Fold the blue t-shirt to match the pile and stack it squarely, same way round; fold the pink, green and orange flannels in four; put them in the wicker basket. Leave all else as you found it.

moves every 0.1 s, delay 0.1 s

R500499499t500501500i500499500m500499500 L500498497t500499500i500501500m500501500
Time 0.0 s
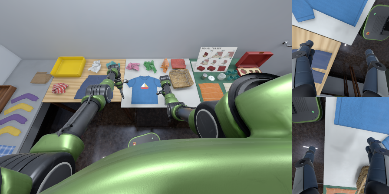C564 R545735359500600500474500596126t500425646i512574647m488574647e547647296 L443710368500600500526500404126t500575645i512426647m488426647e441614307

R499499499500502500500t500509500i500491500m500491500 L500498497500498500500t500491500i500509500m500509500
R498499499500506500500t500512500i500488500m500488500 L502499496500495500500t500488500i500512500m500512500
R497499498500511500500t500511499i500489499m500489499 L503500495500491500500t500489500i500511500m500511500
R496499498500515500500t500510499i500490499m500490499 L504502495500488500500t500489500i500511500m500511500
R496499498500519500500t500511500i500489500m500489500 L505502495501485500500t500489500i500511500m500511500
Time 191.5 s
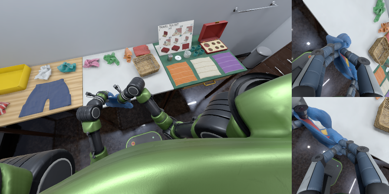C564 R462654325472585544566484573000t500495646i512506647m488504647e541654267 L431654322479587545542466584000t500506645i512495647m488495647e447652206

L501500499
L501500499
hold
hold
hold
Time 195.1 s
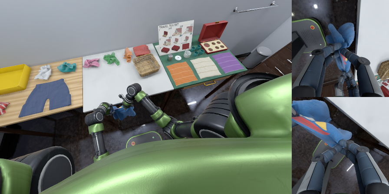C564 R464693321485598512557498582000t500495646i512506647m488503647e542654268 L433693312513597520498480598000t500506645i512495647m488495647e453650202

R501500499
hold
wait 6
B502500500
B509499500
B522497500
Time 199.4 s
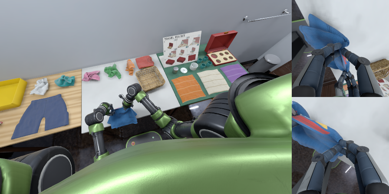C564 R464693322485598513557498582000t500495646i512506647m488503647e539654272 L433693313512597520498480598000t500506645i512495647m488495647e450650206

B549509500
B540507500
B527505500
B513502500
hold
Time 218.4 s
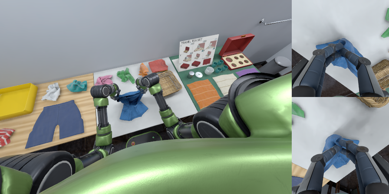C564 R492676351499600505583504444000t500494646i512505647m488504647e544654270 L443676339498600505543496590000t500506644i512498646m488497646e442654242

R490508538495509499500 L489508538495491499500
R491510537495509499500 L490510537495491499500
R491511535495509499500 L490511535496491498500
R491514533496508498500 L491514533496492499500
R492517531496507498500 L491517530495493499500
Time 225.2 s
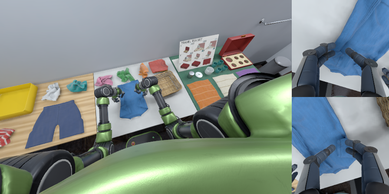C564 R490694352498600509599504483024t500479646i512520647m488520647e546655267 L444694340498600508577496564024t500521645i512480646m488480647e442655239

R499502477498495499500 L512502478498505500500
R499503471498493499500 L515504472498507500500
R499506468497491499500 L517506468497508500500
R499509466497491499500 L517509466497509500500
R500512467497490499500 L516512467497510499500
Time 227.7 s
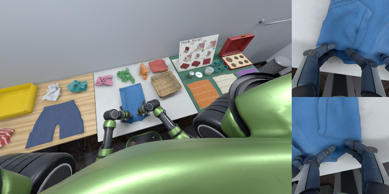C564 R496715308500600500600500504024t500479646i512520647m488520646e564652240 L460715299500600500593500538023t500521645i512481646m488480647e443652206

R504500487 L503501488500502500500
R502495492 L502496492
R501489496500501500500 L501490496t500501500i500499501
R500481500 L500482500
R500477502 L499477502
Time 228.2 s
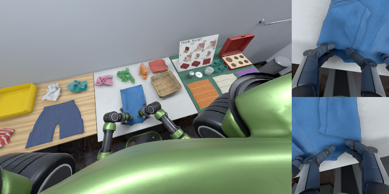C564 R497712305500600500600500502024t500479646i512520647m488520646e567651238 L461712296500600500593500536024t500521646i512479647m488480647e443651203

R501474506500498500500 L496474504500498500500i500501500
R503474510500497500500 L493474507500497500500i500501499
R506476515500495500500 L488476510500496500500
R508479519500496500500 L485479513500496500500
R509484520500496500500 L484484513499496500500
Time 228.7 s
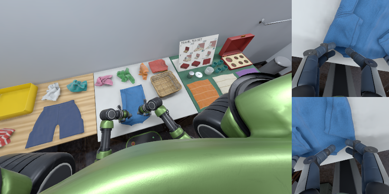C564 R498702310500600500600500506024t500479646i512520647m488520646e564652239 L458702299500600501592500540024t500521646i512480647m488480647e444652206

R508488517 L486488511499497500500
R505493512500498499500 L491493507500498500500
hold
hold
hold
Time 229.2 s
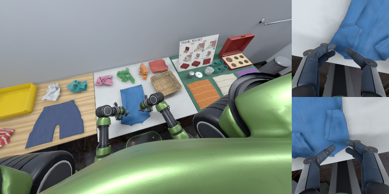C564 R500699314500600500600500509024t500479646i512520647m488520646e560653242 L454699302500600500591500542024t500521646i512480647m488480647e445653209

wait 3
L501500500
R500500500
L501500500
hold
R500500499
hold
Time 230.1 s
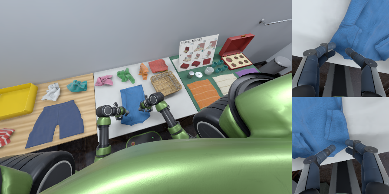C564 R500699315500600500600500509024t500479646i512520647m488520646e560653242 L454699302500600500591500542024t500521646i512480647m488480647e445653209

hold
R501498506500499500500 L501499500500501500500
R501496514 L502499502500502500500
R502493526500498500500 L505498503500504500500
R502492534500497500500 L508497505500506500500
R501492541500496500500 L511497507500507500500
R500492545500496500500 L514497508500508500500
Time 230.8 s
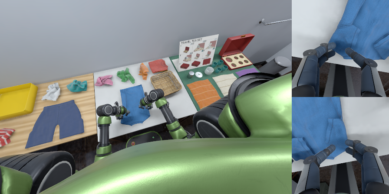C564 R501697323500600500599500512024t500479646i512520647m488520646e554655250 L456699304500600500593500538024t500521646i512480647m488480647e444653212

R498494546500496500500 L516498510500509500500
R496496546500496500500 L518499511500510500500
R494499547 L522500512500511500500
R492501547500497500500 L526500514500512500500
R491503547500497500500 L529500516500512500500
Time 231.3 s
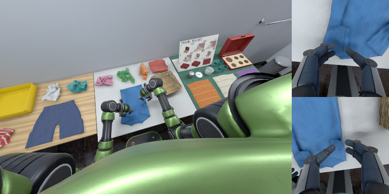C564 R499696343500600500599500517024t500479646i512520647m488520646e546655269 L463698308500600500597500525024t500521646i512480647m488480647e443655219

R490504547501497500500 L532501517500512500500
R489506546501497500500 L533501518500513499500
R489507546501497500500 L534503518500513500500
R488509545500497500500 L533504517500512500500
R487512545500497500500 L533507517500512501500
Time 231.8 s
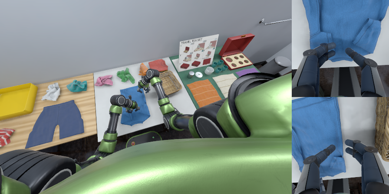C564 R495699363500600500598500522024t500479646i512520647m488520646e540650287 L477699315499600500600501506024t500521646i512480647m488480647e444655232

R486517544501497500500 L532513516500512502500
R487523541501497500500 L530519515501511503500
R490527530 L522525511501509503500
R494529517501498501500 L513528506501507502500
R497528506 L506528502
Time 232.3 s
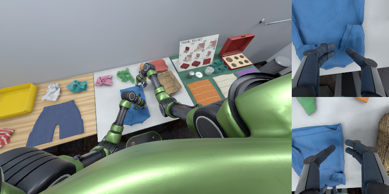C564 R490708379501600499597500525024t500479646i512520647m488520646e534643303 L489707322495600500599505491024t500521646i512480647m488480647e447654241

R499524501 L502525500
R500516499 L500516499
R500508499 L500508499500500500500
L500502499
hold
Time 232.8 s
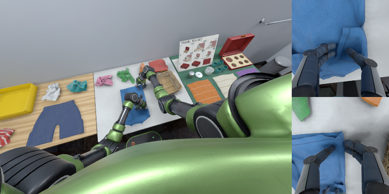C564 R489715381500600500596500526024t500479646i512520647m488520646e534642305 L490714322495600501599505488024t500521646i512480647m488480647e447654242

hold
R499501499t500505500i500495500m500495500 L501500499t500494500i500505500m500506500
R498500498500500499500 L502500499
R497500498t500505500i500495500m500495500 L503500499t500494500i500505500m500506500
R497500497t500505500i500495500m500495500 L503500499t500494500i500505500m500506500
R497501498t500505500i500495500m500495500 L503500499t500495500i500505500m500506500
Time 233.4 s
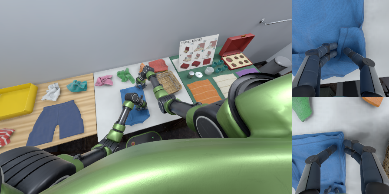C564 R489715381500600500596500526014t500484645i512515647m488515647e534642305 L490715322495600500599505488012t500515646i512485647m488486647e448654242

R497501498t500505500i500495500m500495500 L504500499t500494500i500505500m500506500
R497501498t500505500i500494500m500495500 L504500499t500494500i500505500m500506500
R497500497t500504500i500494500m500494500 L504500499t500494500i500505500m500506500
Rt500504501i500494500m500494500 Lt500494500i500505500m500507500
Rt500504500i500494499m500494499 Lt500494500i500506500m500508499
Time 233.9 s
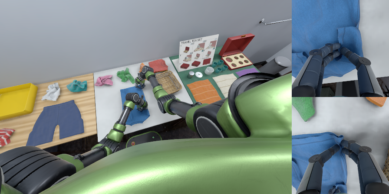C564 R487715380500600500596500526000t500491645i512508647m488508647e533641305 L492715322495600500599505488000t500508646i512492647m488493648e448654243

R500501498t500505500i500493499m500493499 L500500499t500498499i500507499m500507498
Rt500502499i500497499m500498499 Lt500496498i500505498m500506497
Rt500512494i500489495m500490495 Lt500485493i500511495m500514494
R501501499t500522487i500481490m500482490 L500500499t500475486i500518490m500521489
R500497498t500529482i500476486m500476487 L500497499t500468480i500523487m500527485
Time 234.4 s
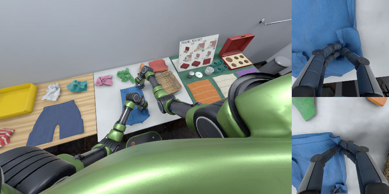C564 R487715380500600500597500526000t500493645i512505647m488505647e533641305 L492714322495600500599505488000t500506647i512495647m488494648e448654243

R500492498500500498500 L499493499t500469480
R498486498501500497500t500527483 L497488498
R496482498501500497500i500477487 L495485498
R494480497501500495500 L493483497500500499500
R492480496502500494500 L491483497500499496500
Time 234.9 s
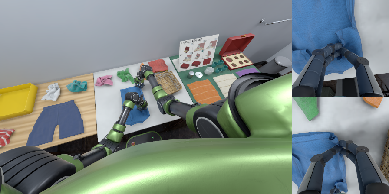C564 R486710380504600501596496526000t500494645i512505647m488504646e532642304 L491710322495600501599505488000t500505646i512495647m488494648e447654242

R488481496502500492500 L488485497500498493500
R486484495503500491500 L486487497500498491500
R486487496502500492500 L486489497500498491500
R488491496502500493500 L488492496500498492500
R493494497
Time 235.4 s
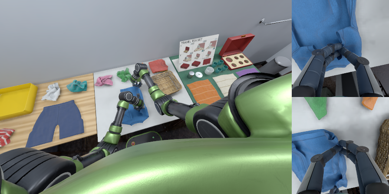C564 R481704378515599504595484526000t500494645i512505647m488504646e528641303 L486705321507600500599493491000t500505646i512495647m488494648e445655238

L497498498
hold
hold
R497500499501500498500 L496500499501499498500
R493500497502500495500 L492500498501499496500
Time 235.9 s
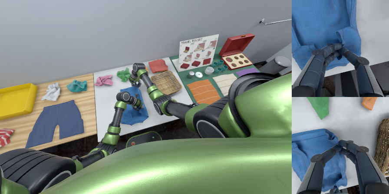C564 R480704378517598504595482526000t500495645i512505647m488504646e527641303 L485704320509600501599491492000t500505646i512495647m488494648e445655237

R489500496502500492500 L487500496501498493500
R486500495503500490500 L483501495500498491500
R484501495504500488500 L480502495500497489500
R483502494504500486500m500478488 L478503495500496489500
R483504494504500485500 L478505494501496488500
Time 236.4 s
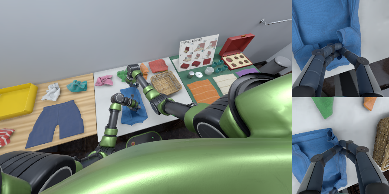C564 R475704377532594508591467525000t500495645i512505647m488504646e521638304 L478705319522598502597478495000t500505646i512495647m488494648e444655233

R484506494504500485500 L479507494501497487500
R485511495505500485500 L480510494501497487500
R487514496505500485500 L481512495500497487500
R489516496504500486500 L484514496500498489500
R492516497504499488500 L488514496500499492500
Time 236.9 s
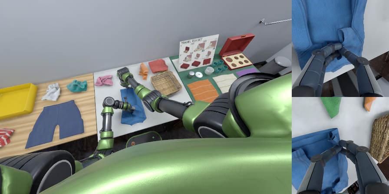C564 R470709375552584514582446522000t500495645i512505647m488504646e509631308 L470709317540592503592460499000t500505646i512495647m488494648e444655230

R494514497503499491500 L492512497501500494500
R497512498502499494500 L495510498501500496500
R499507498501500497500 L498506498
L500503499
hold
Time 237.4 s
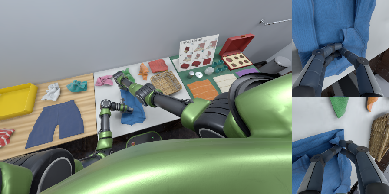C564 R468714375559579516576438521000t500495645i512505647m488504646e502622312 L468713317545589504589455499000t500505646i512495647m488494648e444655231

hold
hold
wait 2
R502498498
R503498498
hold
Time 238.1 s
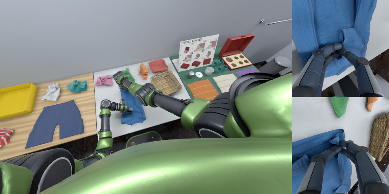C564 R468714375559579516576439521000t500495645i512505647m488504646e502623311 L468713317545589504589455499000t500505646i512495647m488494648e444655231

hold
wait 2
R500499499 L497497500
L493495500
L490496500
R500499498 L489499500
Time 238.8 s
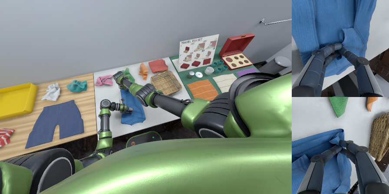C564 R468714375559579516576439521000t500495645i512505647m488504646e502623311 L466712317545589504589455499000t500505646i512495647m488494648e443655231

hold
L496500499
hold
hold
hold
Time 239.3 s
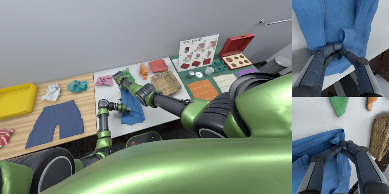C564 R468714374559579516576439521000t500495645i512505647m488504646e502623311 L464712317545589504589455499000t500505646i512495647m488494648e443655232

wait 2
R501498499t500526484 Lt500471481
R500498499t500517490i500486492m500487493 L500498499t500481488i500514492m500518490
R499497499t500499497i500502497m500503498 L500497499t500500496i500498497m500500496
R498497498t500486500i500514499m500515500 L499496499t500514499i500486499m500487498
R498497498t500483501i500516500m500517501 L499496499t500516501i500484501m500485499
R497496498t500485502i500514501m500514501 L499496499t500515501i500486501m500486500
R495492497499500502500t500494501i500506501m500506501 L499492498500500502500t500506501i500494501m500494501
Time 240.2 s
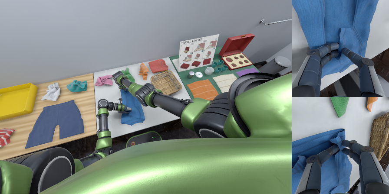C564 R467713374559579516576439521019t500481645i512517646m488517646e501622311 L463711317545589504589455499018t500518645i512483646m488483646e443655231

R494487497499500505500t500499501i500501501 L498488498500501504500i500499500m500499500
R493481496498500509500m500499500 L496482496500501506500t500499500
R496477497497500513500t500501500i500499500m500499500 L495479494500502508500t500499500m500501500
R502473499495500516500 L493477488500504512500
R510472502494500518500 L493478482500506516500
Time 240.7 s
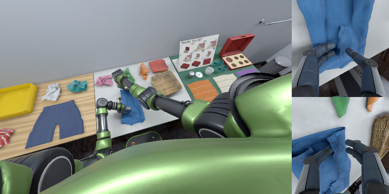C564 R464707373550585514582448522025t500479646i512520647m488520647e508631306 L461705315538592504592462498024t500521645i512480646m488480646e444655229

R518473505494500519500 L494481476500507519500
R524477507495500520500 L497485472500508519500
R526484508495500520500 L501490474500508517500
R526490508495500520500 L506495477500508515500
R524495507494500519500 L510500482499508512500
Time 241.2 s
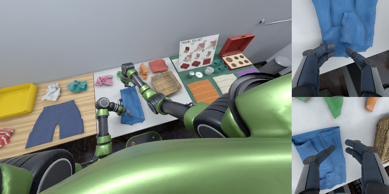C564 R471698376524597507593475526024t500479645i512520647m488520647e522639304 L459699306514599502598486488024t500521645i512480646m488480647e445655221

R523497507495500517500 L513503486499508510500
R519498506496500514500 L513504490499506508500
R515499505497500511500 L512504493500505506500
R510499502498500507500 L508503495500503504500
hold
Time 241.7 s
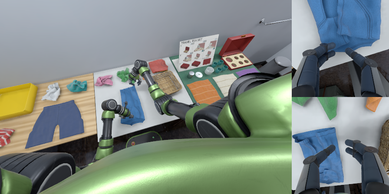C564 R478697378502600501596498526024t500479645i512520647m488520647e530641304 L463700301501600500598499478024t500521645i512480646m488480647e443654218

hold
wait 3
L501499500
R499500499
hold
hold
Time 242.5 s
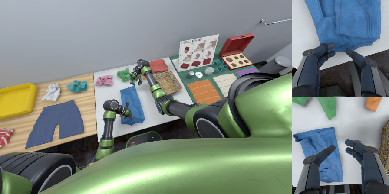C564 R479697379500600500596500526024t500479645i512520647m488520647e530642304 L464701301500600500597500478024t500521645i512480646m488480647e443654219

hold
L501502498500503500500
L501504497500506500500
L502509496500511499500
L502512495500514499500
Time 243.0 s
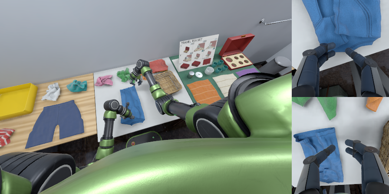C564 R479697379500600500596500526024t500479645i512520647m488520647e530642304 L464702300500600500596500472024t500521645i512480646m488480647e443654219

L502517495499517499500
L502519496499518499500
L501522497500514499500
L501522499
L501520499500503500500
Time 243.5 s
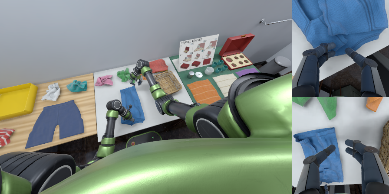C564 R479697379500600500596500526024t500479645i512520647m488520647e530642304 L465710299502600499588498452024t500521645i512480646m488480647e443655221

L500516499
L500510499
hold
hold
hold
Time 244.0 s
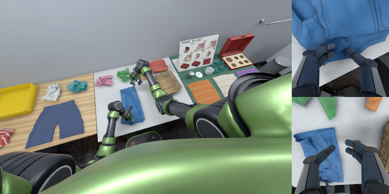C564 R479697379500600500596500526024t500479645i512520647m488520647e530642304 L465715299501600499588498452024t500521645i512480646m488480647e443655222

L499500500t500496500i500503500m500504500
L498500500t500495500i500504500m500505500
L497500501t500495500i500504500m500505500
L497500501t500495500i500504500m500505500
L497500501t500495500i500504500m500505500
L497500501t500495500i500504500m500505500
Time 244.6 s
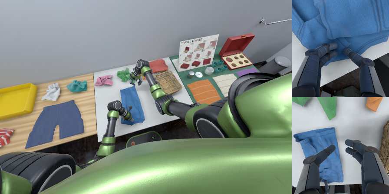C564 R479697379500600500596500526024t500479645i512520647m488520647e530642304 L464715299501600499588498452010t500514646i512486646m488487647e443655222

L497500501t500495500i500504500m500505500
L497500501t500495500i500504500m500505500
Lt500495500i500504501m500505500
L499500500t500495500i500504501m500505500
Lt500495500i500505500m500505500
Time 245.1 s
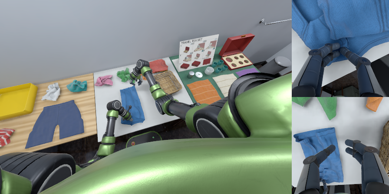C564 R479697379500600500596500526024t500479645i512520647m488520647e530642304 L462715300501600499588498452000t500506646i512491647m488494647e443655223

Lt500495500i500506500m500506500
Li500506500
L500499499i500506499
L500496499501499500500t500487493i500509495m500510495
L500493499503499501500t500477486i500517491m500518490
L499487498505498502500t500470480i500522487m500524486
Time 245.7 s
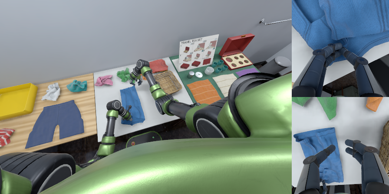C564 R479697379500600500596500526024t500479645i512520647m488520647e530642304 L462714300501600499588499452000t500503646i512497647m488497647e443655222

L498482498506498503500t500473482
L497479498507497503500
L496477498508496502500
L494476498508495502500
L493476499508494502500
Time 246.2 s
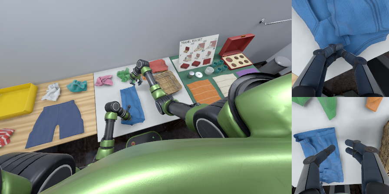C564 R479697379500600500596500526024t500479645i512520647m488520647e530642304 L461706300498600509590506456000t500498643i512499645m488501646e443654216

L494478501508493502500t500507502i500497501m500495501
L497480503507492503500
L499483504505492503500
L500487505503493503500t500502501i500501500m500499500
L501492504t500499499i500503499m500501499
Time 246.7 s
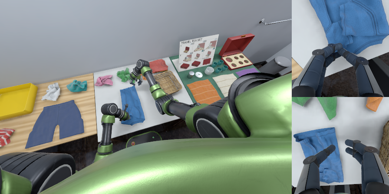C564 R479697379500600500596500526024t500479645i512520647m488520647e530642304 L459698301493598518593513467000t500502644i512497646m488498646e442653212

L501496502t500501499i500501499m500500499
Lt500503501i500499500m500498501
Lm500497501
Lt500503501m500498501
Lm500497500
hold
Lt500503500
hold
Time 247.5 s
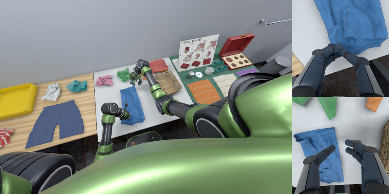C564 R479697379500600500596500526024t500479645i512520647m488520647e530642304 L459696302491598518594514469000t500502642i512497646m488498645e442653212

L502502499499498499500t500508502i500495501m500493502
L504504500498495498500t500517503i500485502m500483503
L507509501496491496500t500524502i500481501m500476502
L509512501494488495500i500483500
L510517501492485494500t500509500m500490500
L511519501491484494500i500495500m500497500
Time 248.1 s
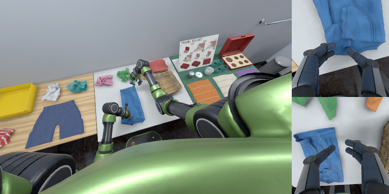C564 R479697379500600500596500526024t500479645i512520647m488520647e530642304 L462700303494599511598508481032t500526645i512477647m488475647e442654214

L511522500492483494500i500499500
L510524500493484494500t500499501m500501500
L507525499495487496500
L504524499497492497500t500499500
L502520499i500501500
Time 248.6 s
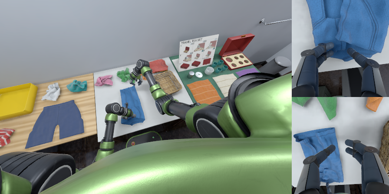C564 R479697379500600500596500526024t500479645i512520647m488520647e530642304 L465710303500600500600500501032t500525646i512476647m488476647e443654216

L501516499t500499500m500501500
L500510499
hold
hold
hold
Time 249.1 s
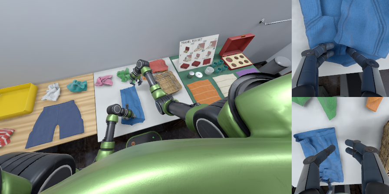C564 R479697379500600500596500526024t500479645i512520647m488520647e530642304 L465715303501600500600499502031t500524646i512477647m488476647e443654216

Lm500501500
Lt500495500i500506500m500506500
L498500499
L497500499t500495500i500506500m500506500
L496500499t500495500i500506500m500506500
L496500499t500495500i500506500m500506500
L496500499t500495500i500506500m500506500
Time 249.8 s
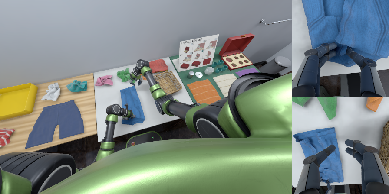C564 R479697379500600500596500526024t500479645i512520647m488520647e530642304 L464715303501600500600499502016t500518646i512484647m488484647e443654216

L496500500t500495500i500506500m500506500
L496500500t500495500i500506500m500506500
L497500500t500495500i500506500m500506500
L498500499t500495500i500506500m500506500
Lt500494500i500506500m500506500
